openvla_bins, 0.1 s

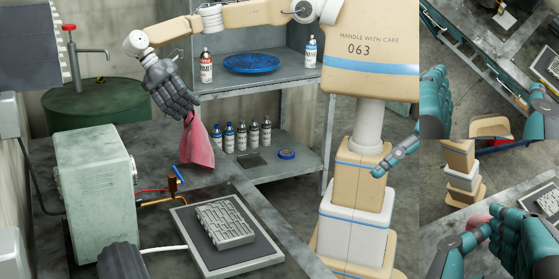R -81 -113 1603, 62 77 12, -18 29 -94, 0, tips 0 -8 176, 43 10 182, 14 10 182, -14 11 182, -43 10 182. L 491 107 1106, -39 92 0, -87 -37 33, 156, tips 0 97 180, 43 -93 183, 14 -93 183, -14 -93 183, -43 -93 183. Camera 837, -2 -90 -44

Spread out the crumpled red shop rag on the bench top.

132 120 122 119 135 119 0 128 128 128 128 128 128 128 128 128 128 128 128 128 128 128 128 128 128 128 128 128 255 128 128 128 128 128 128 128 128 128 128 128 128 128 128 128
